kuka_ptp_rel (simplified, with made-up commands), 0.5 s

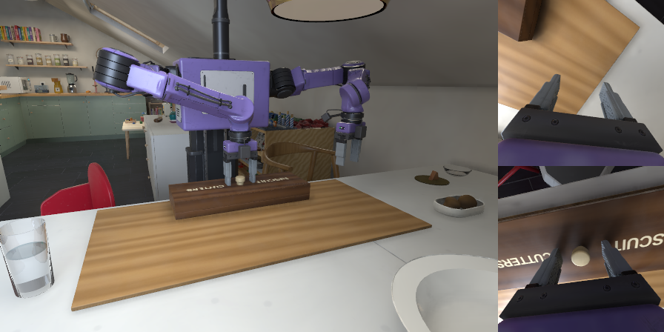R joints 98 27 69 122 62 85 -110, 344 -34 79, 0 0 -100, 1 100 0, 70. L joints 124 74 48 122 65 92 -146, 420 312 130, 0 0 -100, -30 96 0, 70. Torso joints 704. Base. Camera 1150 -332 366, -89 36 -27, 37 93 1

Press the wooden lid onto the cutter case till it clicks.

R: PTP_REL {A1 9.47, A2 7.06, A3 6.07, A4 4.87, A5 8.79, A6 7.60, A7 -6.97}
R: GRIP(94.0)
L: PTP_REL {A1 0.04, A2 -0.02, A3 0.02, A4 0.08, A5 -0.02, A6 0.06, A7 0.08}
